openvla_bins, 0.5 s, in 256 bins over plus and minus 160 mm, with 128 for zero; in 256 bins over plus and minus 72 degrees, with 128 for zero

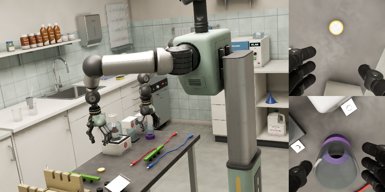R 31 193 2195, 12 96 24, 86 -22 47, 72, tips 0 -46 145, 23 44 146, 0 44 147, -23 44 146. L -229 231 1826, 12 96 24, -92 2 39, 62, tips 0 41 145, 23 -38 147, 0 -39 147, -23 -39 147. Base. Camera 792, -11 -96 -24

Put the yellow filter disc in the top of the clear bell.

128 128 128 128 128 128 146 128 128 128 128 128 128 128 128 128 128 128 128 126 186 111 125 97 121 126 128 128 128 128 128 128 128 128 128 128 128 128 128 128 128
